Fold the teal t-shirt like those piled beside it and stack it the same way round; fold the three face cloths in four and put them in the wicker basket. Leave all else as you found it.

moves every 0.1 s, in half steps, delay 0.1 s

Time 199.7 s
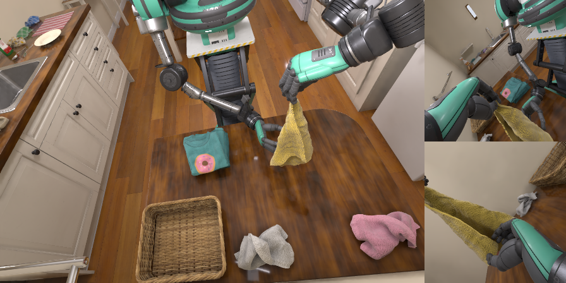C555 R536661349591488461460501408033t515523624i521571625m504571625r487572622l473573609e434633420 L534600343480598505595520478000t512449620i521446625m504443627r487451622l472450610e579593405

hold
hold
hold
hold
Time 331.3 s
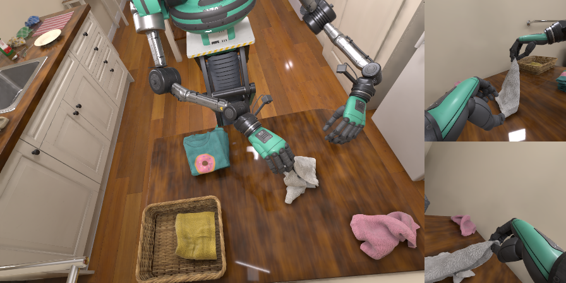C555 R529649320535585461549448430000t514547621i525554625m504557625r487549622l472551609e430623405 L570663352441579481513532594040t515481625i521426625m504426625r487425622l472424609e583625463

R503452514503504514500 L505496505505486513500
R503452516505504515500 L505496507505486515500
R503450516505504515500 L503496507505486515500
R503450516505504515500 L503496507505486515500
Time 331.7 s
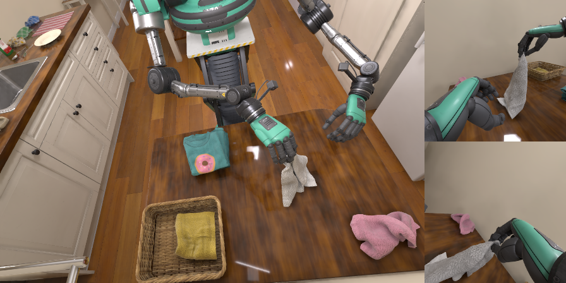C555 R529640323525589462552455428000t514547621i525554625m504557625r487549622l472551609e431620401 L570662353435573477501530595040t515481625i521426625m504426625r487425622l472424609e581626466

R503448516505504515500 L505496505505484517500
R501450516505504515500 L503496507505484517500
R499450516505504513500 L503496507503486518500
R495452517504506511500 L505496507503486516500
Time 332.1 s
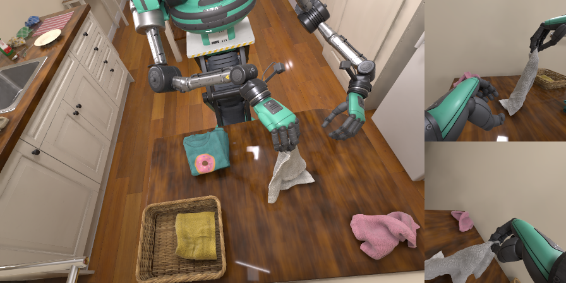C555 R529629326514593465554463425000t514547621i525554625m504557625r487549622l472551609e435616398 L571661354430566472486526596040t515481625i521426625m504426625r487425622l472424609e579627470

R491452518502508512500 L503496507505486515500
R487452517502508512500 L503496507505486515500
R483454516504506509500 L503498507505486517500
R483454516504506509500 L503496506505486515500
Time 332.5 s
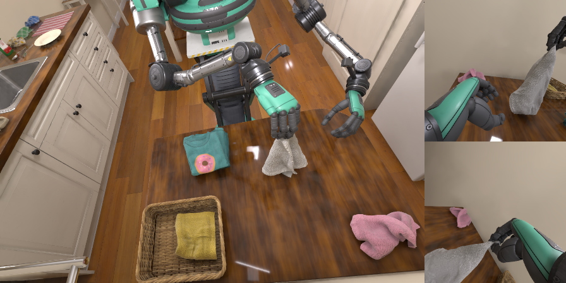C555 R527620330504594467553470421000t514547621i525554625m504557625r487549622l472551609e438612395 L572660355425558467474520594040t515481625i521426625m504426625r487425622l472424609e577628473

R481458516504506509500 L503496506505486515500
R481458516504506509500e503476483 L503496506505486515500
R478462514504506509500 L503496507503488514500
R478464512504506509500 L503496507502488512500
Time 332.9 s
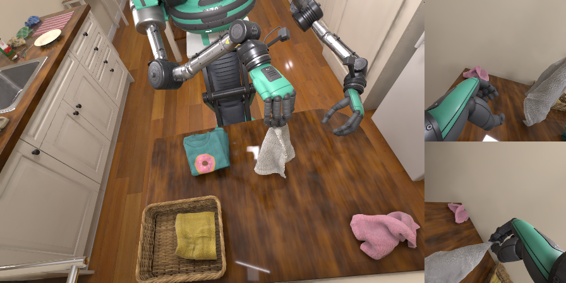C555 R522611333497595469552475418000t514547621i525554625m504557625r487549622l472551609e439608392 L573659356423550461462513592040t515481625i521426625m504426625r487425622l472424609e575628476

R478466512503504507500 L501498506504488511500
R480468512503504507500e495476485 L501498504504490511500
R480472512502504508500e486466478 L501498504502492512500
R481474510501504506500e483462477 L501498504502492510500
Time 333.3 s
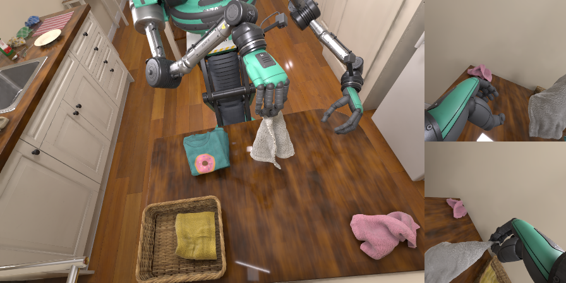C555 R518604336490595471550480416000t514547621i525554625m504557625r487549622l472551609e438604389 L573658357422545456454507588040t515481625i521426625m504426625r487425622l472424609e574628479

R483478507503504506500e486468482 L501498504503492507500
R487482507e491474487 L503498504503494506500
Re495486493
R498498502500500502500
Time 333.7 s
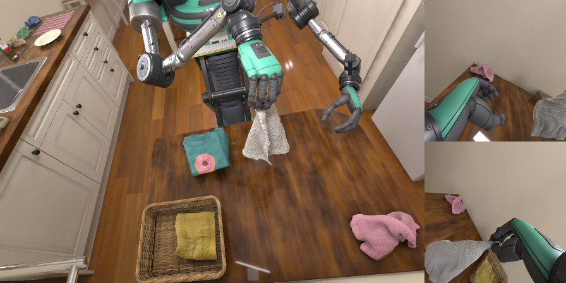C555 R514599338486595473549483415000t514547621i525554625m504557625r487549622l472551609e435598385 L573658358422541453449502586040t515481625i521426625m504426625r487425622l472424609e573628481

hold
R500498500
hold
hold
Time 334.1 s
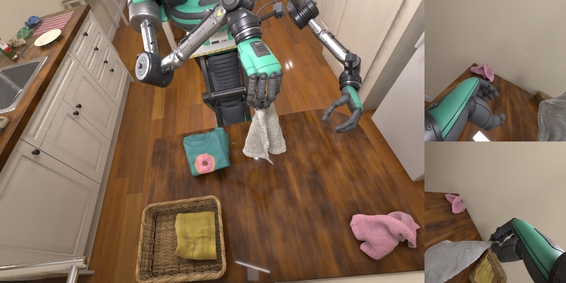C555 R514599338485595473549484415000t514547621i525554625m504557625r487549622l472551609e435597385 L573658358422540452449502586040t515481625i521426625m504426625r487425622l472424609e573628481

hold
hold
hold
hold
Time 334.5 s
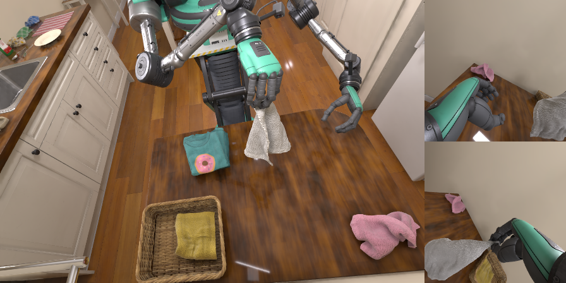C555 R514599338485595473549483415000t514547621i525554625m504557625r487549622l472551609e435597385 L573658358422540452449502586040t515481625i521426625m504426625r487425622l472424609e573628481

hold
hold
hold
hold
